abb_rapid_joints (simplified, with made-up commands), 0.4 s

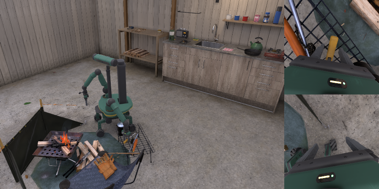R joints 5 11 2 132 -1 38 -3, 369 -217 346, 0 0 -100, 0 -100 0, 110. L joints 85 53 -28 93 33 42 -90, -60 656 225, 0 0 -100, 62 -78 0, 58. Torso joints 32. Base. Camera 320 2739 2005, -24 -85 -47, -96 27 0
T_ROB_R: MoveAbsJ [5.3,10.9,1.9,131.5,-0.7,37.6,-2.9], v10, fine, tool0;
T_ROB_R: g_MoveTo 110.0;
T_ROB_L: MoveAbsJ [84.8,52.9,-27.7,93.3,33.2,42.4,-89.6], v10, fine, tool0;
T_ROB_L: g_MoveTo 58.0;
Set_torso [32.4];
Set_base [0.0,0.0,0.0];

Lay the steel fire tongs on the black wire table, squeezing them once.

T_ROB_L: MoveAbsJ [83.4,49.1,-29.5,94.0,31.3,45.5,-88.3], v80, fine, tool0;
